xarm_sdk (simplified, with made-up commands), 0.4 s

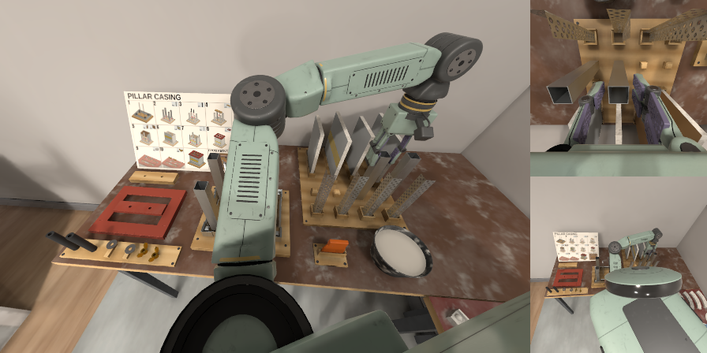R 507 -463 190, 0 0 -100, 38 93 0, 46. Base. Head -17 47. Camera 232 -24 528, 65 -20 -73, -30 -95 0
arm.set_servo_cartesian([507.1, -463.4, 189.6, -180.0, 0.1, 157.9])
arm.set_gripper_position(323)
base.move(0.0, 0.0, 0.0)
head.move(-17.3, 46.9)

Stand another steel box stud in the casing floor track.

arm.set_servo_cartesian([507.5, -463.3, 186.2, -180.0, 0.0, 158.4])
arm.set_gripper_position(103)
base.move(-0.1, 0.2, 0.0)
